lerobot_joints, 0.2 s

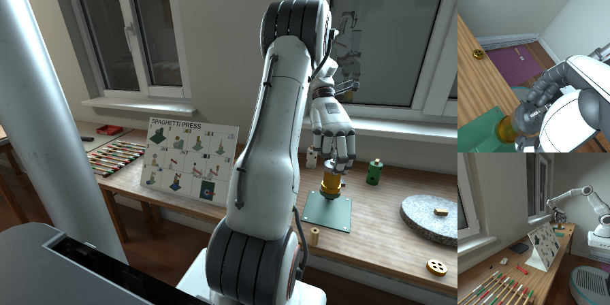R joints -1 30 82 -65 132 107, 545 -74 1005, -6 -2 -100, -89 -45 6, 66, tips 21 23 176, 34 110 178, 9 111 178, -14 57 93, -31 55 85. Torso joints 503. Base. Camera -169 -95 1397, 78 42 -46, 44 -90 -7
{"j1.pos": -0.8, "j2.pos": 30.4, "j3.pos": 82.0, "j4.pos": -64.7, "j5.pos": 131.7, "j6.pos": 106.7, "grip.pos": 49, "thumb_x.pos": 21.4, "thumb_y.pos": 23.0, "thumb_z.pos": 176.3, "index_x.pos": 33.8, "index_y.pos": 110.2, "index_z.pos": 178.2, "middle_x.pos": 9.0, "middle_y.pos": 110.8, "middle_z.pos": 178.1, "ring_x.pos": -13.8, "ring_y.pos": 57.3, "ring_z.pos": 93.4, "little_x.pos": -30.6, "little_y.pos": 55.3, "little_z.pos": 84.6, "t1.pos": 503.1, "forward.pos": 0.0, "left.pos": 0.0, "turn_left.pos": 0.0}

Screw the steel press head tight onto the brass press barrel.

{"j1.pos": -5.8, "j2.pos": 23.0, "j3.pos": 93.0, "j4.pos": -66.5, "j5.pos": 115.4, "j6.pos": 100.5, "grip.pos": 49, "thumb_x.pos": 20.8, "thumb_y.pos": 22.9, "thumb_z.pos": 176.4, "index_x.pos": 33.7, "index_y.pos": 109.5, "index_z.pos": 178.2, "middle_x.pos": 9.0, "middle_y.pos": 110.6, "middle_z.pos": 178.1, "ring_x.pos": -13.8, "ring_y.pos": 57.3, "ring_z.pos": 93.4, "little_x.pos": -30.4, "little_y.pos": 55.3, "little_z.pos": 84.6, "t1.pos": 503.1, "forward.pos": 0.0, "left.pos": 0.0, "turn_left.pos": 0.0}
